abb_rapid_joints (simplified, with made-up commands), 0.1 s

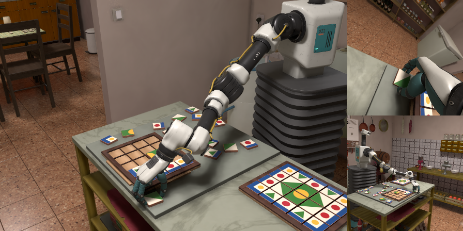R joints 26 53 38 18 -55 55, 336 -802 31, 0 0 -100, 13 -99 0, 47, tips 15 15 124, 24 77 125, 6 79 125, -10 40 63, -21 39 57. Torso joints 369. Base. Camera 1192 -987 751, -86 26 -45, 31 95 -3
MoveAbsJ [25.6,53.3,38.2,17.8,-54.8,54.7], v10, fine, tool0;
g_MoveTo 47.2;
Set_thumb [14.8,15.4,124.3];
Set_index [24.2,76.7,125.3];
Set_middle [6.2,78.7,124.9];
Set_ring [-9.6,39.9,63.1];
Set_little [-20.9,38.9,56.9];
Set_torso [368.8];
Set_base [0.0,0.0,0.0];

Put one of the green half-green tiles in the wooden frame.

MoveAbsJ [24.1,54.2,40.8,18.7,-56.3,55.5], v150, fine, tool0;
g_MoveTo 31.4;
Set_thumb [15.9,27.4,122.3];
Set_index [23.2,68.5,124.2];
Set_middle [6.2,74.9,123.8];
Set_ring [-9.6,39.9,60.1];
Set_little [-20.2,39.8,54.8];
Set_base [0.1,0.0,0.0];
